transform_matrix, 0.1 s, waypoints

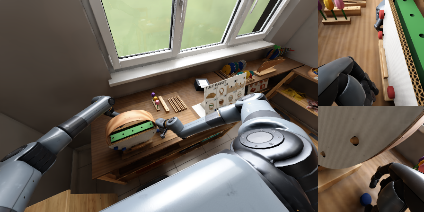R 459 -162 24, 1 7 -100, 95 33 3, 20, tips 17 21 107, 26 71 109, 6 44 75, -13 40 66. L 530 89 89, -54 27 -80, -28 83 48, 0, tips 24 -43 81, 23 -47 124, 6 -44 75, -13 -40 67. Base. Head -22 51. Camera 121 -29 744, 59 -24 -77, -38 -93 0
right matrix: -0.327 0.945 0.008 0.459 0.943 0.325 0.070 -0.162 0.064 0.030 -0.998 0.024; gripper: 0.020; thumb: 0.017 0.021 0.107; index: 0.026 0.071 0.109; middle: 0.006 0.044 0.075; ring: -0.013 0.040 0.066
left matrix: -0.792 -0.281 -0.542 0.530 -0.481 0.833 0.272 0.089 0.375 0.476 -0.796 0.089; gripper: 0.000; thumb: 0.024 -0.043 0.081; index: 0.023 -0.047 0.124; middle: 0.006 -0.044 0.075; ring: -0.013 -0.040 0.067
base: 0.000 0.000 0.000
head: -0.386 0.885

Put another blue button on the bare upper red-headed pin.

right matrix: -0.325 0.946 0.009 0.458 0.944 0.324 0.070 -0.162 0.063 0.031 -0.998 0.007; thumb: 0.016 0.020 0.107; middle: 0.006 0.044 0.074
left matrix: -0.796 -0.280 -0.537 0.529 -0.479 0.834 0.275 0.089 0.370 0.476 -0.798 0.089; thumb: 0.024 -0.044 0.080; index: 0.023 -0.048 0.124; middle: 0.006 -0.043 0.076
head: -0.369 0.887
